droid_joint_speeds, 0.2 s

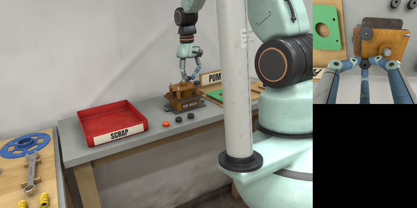R joints 0 20 107 1 46 -63, 453 -1 111, -1 1 -100, 46 89 0, 19, tips 0 -18 146, 15 9 146, -15 9 146. Torso joints 280. Base. Camera -411 515 408, 86 -35 -38, -41 -91 -9

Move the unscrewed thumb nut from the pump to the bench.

[-0.01, 0.00, 0.01, -0.02, 0.00, -2.22, 0.97, 0.000, 0.000, 0.000, 0.000, 0.000, 0.000, 0.000, 0.000, 0.000, 0.000, 0.000, 0.000, 0.00]
